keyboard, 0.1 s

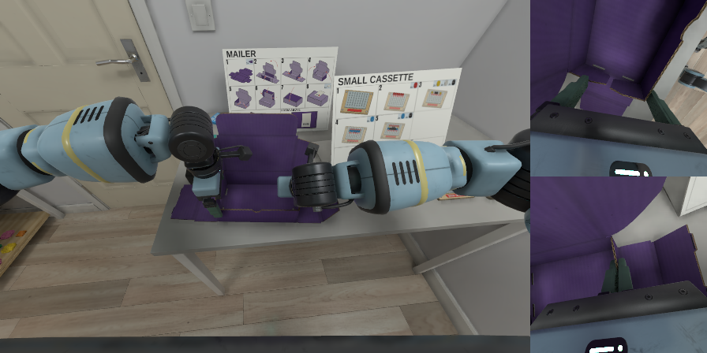R 86 407 320, 0 80 59, 100 -1 0, 2. L -123 381 280, -1 99 14, 10 14 -99, 102. Base. Camera 449, 0 74 67, 100 0 0

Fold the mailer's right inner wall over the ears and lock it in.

L> f6 x6
